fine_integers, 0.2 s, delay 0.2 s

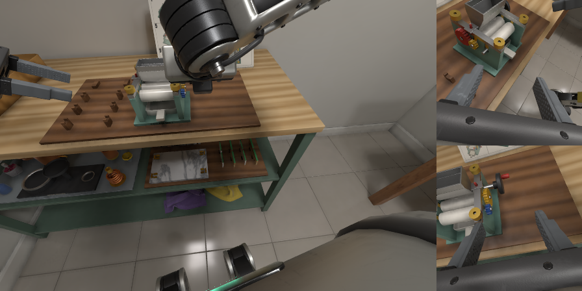R 463 -104 978, 76 -16 -64, -21 -98 0, 70. L 510 170 985, 18 -80 -57, -98 -22 0, 71. Base. Head -19 50. Camera 113 -25 1167, 61 -21 -77, -32 -95 0
46252,-10393,97792,27504,-2891,12999,7022,50973,17004,98459,18495,-14733,9629,7083,0,0,0,-3295,8719

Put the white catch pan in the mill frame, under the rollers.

45515,-11933,98793,27486,-2905,12962,7022,50980,17020,98460,18506,-14738,9625,7083,18,0,0,-3266,8719
